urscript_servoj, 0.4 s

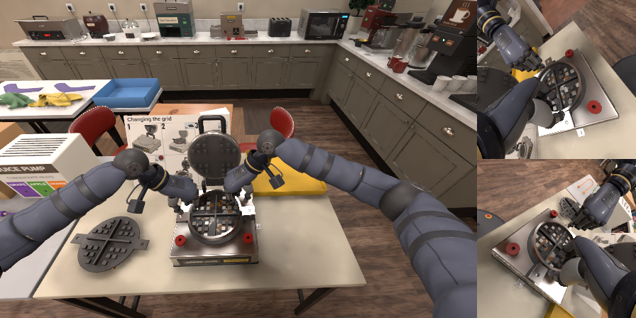R joints 63 29 -69 96 86 -75 -38, 478 -34 951, 1 -12 -99, -14 98 -12, 7, tips 15 31 125, 15 62 125, 7 44 74, -10 40 66, -22 39 60. L joints 49 47 -56 110 81 -73 -30, 454 132 949, -1 9 -100, -14 99 9, 8, tips 15 -30 124, 16 -62 126, 6 -44 74, -10 -40 66, -21 -39 60. Torso joints 749. Base. Camera 132 -6 1465, 72 -4 -69, -6 -100 0
servoj([1.0953, 0.5098, -1.2095, 1.6723, 1.4936, -1.3018, -0.6715]) # right
rq_move(236) # right
set_thumb([0.015, 0.031, 0.125]) # right
set_index([0.015, 0.062, 0.125]) # right
set_middle([0.007, 0.044, 0.074]) # right
set_ring([-0.010, 0.040, 0.066]) # right
set_little([-0.022, 0.039, 0.060]) # right
servoj([0.8634, 0.8143, -0.9761, 1.9234, 1.4155, -1.2725, -0.5196]) # left
rq_move(234) # left
set_thumb([0.015, -0.030, 0.124]) # left
set_index([0.016, -0.062, 0.126]) # left
set_middle([0.006, -0.044, 0.074]) # left
set_ring([-0.010, -0.040, 0.066]) # left
set_little([-0.021, -0.039, 0.060]) # left
set_torso([0.749])
set_base([0.000, 0.000, 0.0000])

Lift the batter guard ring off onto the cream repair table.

servoj([1.0885, 0.4683, -1.2538, 1.6182, 1.4448, -1.3151, -0.6770]) # right
set_thumb([0.015, 0.031, 0.124]) # right
set_index([0.015, 0.063, 0.125]) # right
set_little([-0.021, 0.039, 0.060]) # right
servoj([0.7675, 0.8266, -0.9696, 1.8732, 1.4277, -1.1611, -0.6130]) # left
rq_move(235) # left
set_thumb([0.015, -0.031, 0.124]) # left
set_base([0.000, 0.000, -0.0002])
